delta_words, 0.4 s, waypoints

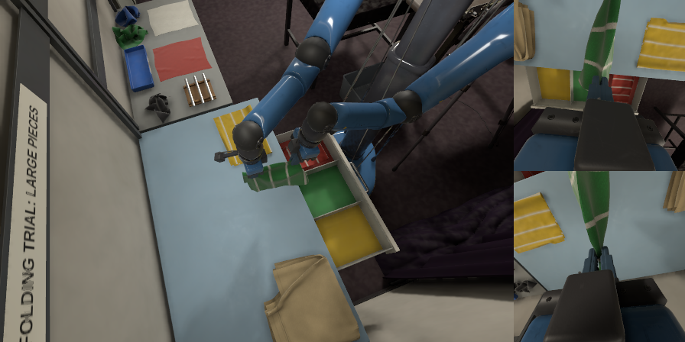R -42 733 321, 0 100 0, 28 0 -96, 11. L 99 731 363, -21 98 -6, -27 0 96, 3. Base. Camera 1826, -4 91 41, 100 4 0

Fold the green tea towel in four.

R left 1 up 1 near 1 tipaway 0 close 5 L near 1 tipaway 0 open 1 B500500500
